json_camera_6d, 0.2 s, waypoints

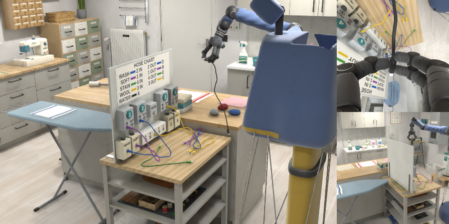R 249 -335 2732, -44 90 3, 49 27 -83, 6, tips 0 -16 158, 15 11 161, -15 14 160. Base. Camera 1134, -2 -95 -32
{"arm": {"position": [0.249, -0.335, 2.732], "rotation": [0.751, 0.351, 0.559, 0.493, 0.266, -0.828], "gripper": 0.006, "thumb": [0.000, -0.016, 0.158], "index": [0.015, 0.011, 0.161], "middle": [-0.015, 0.014, 0.160]}, "base": [0.000, 0.000, 0.000]}

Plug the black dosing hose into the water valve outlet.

{"arm": {"position": [0.249, -0.335, 2.732], "rotation": [0.752, 0.349, 0.559, 0.493, 0.266, -0.828], "gripper": 0.000, "thumb": [0.000, -0.007, 0.153], "index": [0.015, 0.001, 0.156], "middle": [-0.015, 0.006, 0.156]}, "base": [0.000, 0.000, 0.000]}
